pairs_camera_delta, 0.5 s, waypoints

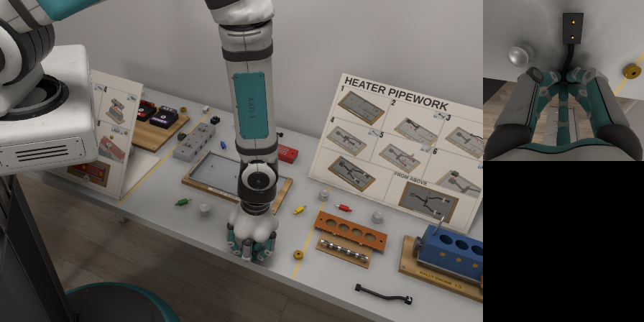R 19 205 883, -5 77 63, 38 60 -70, 16, tips 0 -21 147, 21 -7 147, 8 12 147, -7 10 147, -14 -4 147. Base. Camera 733, 6 -77 -64

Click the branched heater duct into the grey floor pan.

position x=+0 y=+1 z=+1 grip=-16 thumb thumb_x=+0 thumb_y=+4 thumb_z=-2 index index_x=-7 index_y=+2 index_z=-3 middle middle_x=-5 middle_y=-8 middle_z=-3 ring ring_x=+6 ring_y=-7 ring_z=-3 little little_x=+9 little_y=+2 little_z=-3 | base forward=+0 left=+0 turn_left=+0.0
